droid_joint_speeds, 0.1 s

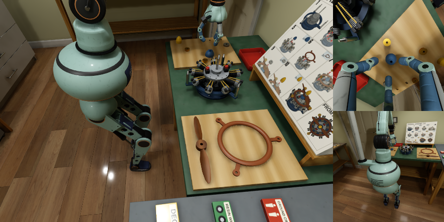R joints -5 25 107 -2 40 -98, 453 41 909, -1 -1 -100, -26 97 -1, 53, tips 0 -34 147, 30 17 146, -30 17 146. Torso joints 269. Base. Camera 194 -765 1342, 3 67 -74, 100 -8 -4

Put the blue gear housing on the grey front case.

[-0.07, 0.23, -0.07, 0.02, -0.14, 0.09, 0.63, 0.000, 0.000, 0.000, 0.000, 0.000, 0.000, 0.000, 0.000, 0.000, 0.000, 0.000, 0.000, 0.00]
